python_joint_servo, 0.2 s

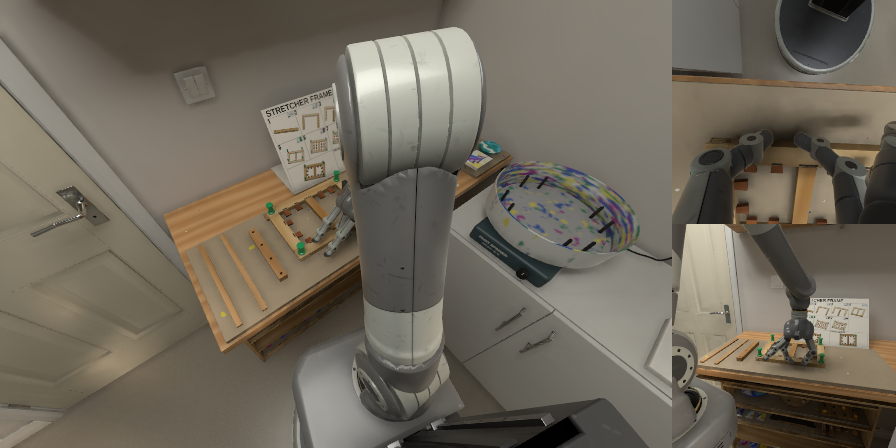R joints -16 13 -32 126 -3 51 -143, 459 -100 49, 0 0 -100, -28 96 0, 27, tips 0 -27 176, 30 125 157, 0 24 178, -30 125 157. Torso joints 708. Camera 11 130 691, 59 -22 -78, -35 -94 0
arm.servo_j([-0.272, 0.226, -0.563, 2.193, -0.059, 0.893, -2.492])
arm.gripper.move(0.027)
arm.move_thumb(0.000, -0.027, 0.176)
arm.move_index(0.030, 0.125, 0.157)
arm.move_middle(0.000, 0.024, 0.178)
arm.move_ring(-0.030, 0.125, 0.157)
torso.move(0.708)

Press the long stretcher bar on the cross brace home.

arm.servo_j([-0.266, 0.248, -0.553, 2.186, -0.036, 0.875, -2.495])
arm.move_middle(0.000, 0.023, 0.178)
